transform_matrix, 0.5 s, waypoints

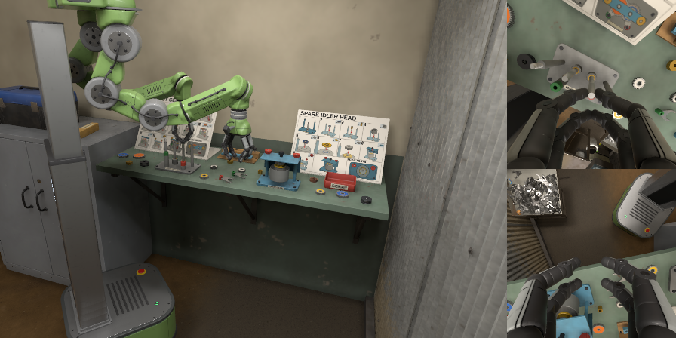R 435 -328 170, 0 0 -100, -50 86 0, 29, tips 18 -23 147, 18 22 146, -18 22 146, -18 -23 146. L 362 41 141, -1 0 -100, 92 -40 -1, 6, tips 18 10 147, 18 -12 147, -18 -5 145, -18 6 145. Base. Camera -192 -1408 626, 51 78 -37, 85 -53 4
right matrix: -0.865 -0.503 -0.002 0.435 -0.503 0.865 -0.001 -0.328 0.003 0.000 -1.000 0.170; gripper: 0.029; thumb: 0.018 -0.023 0.147; index: 0.018 0.022 0.146; middle: -0.018 0.022 0.146; ring: -0.018 -0.023 0.146
left matrix: 0.400 0.917 -0.013 0.362 0.917 -0.400 0.004 0.041 -0.001 -0.013 -1.000 0.141; gripper: 0.006; thumb: 0.018 0.010 0.147; index: 0.018 -0.012 0.147; middle: -0.018 -0.005 0.145; ring: -0.018 0.006 0.145
base: 0.000 0.000 0.000

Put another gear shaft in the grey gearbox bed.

right thumb: 0.018 -0.023 0.146; index: 0.018 0.023 0.147; middle: -0.018 0.023 0.147
left matrix: 0.399 0.917 -0.012 0.361 0.917 -0.399 0.005 0.040 -0.001 -0.013 -1.000 0.123; gripper: 0.000; thumb: 0.018 -0.002 0.141; index: 0.018 0.005 0.138; middle: -0.018 0.009 0.138; ring: -0.018 -0.008 0.138
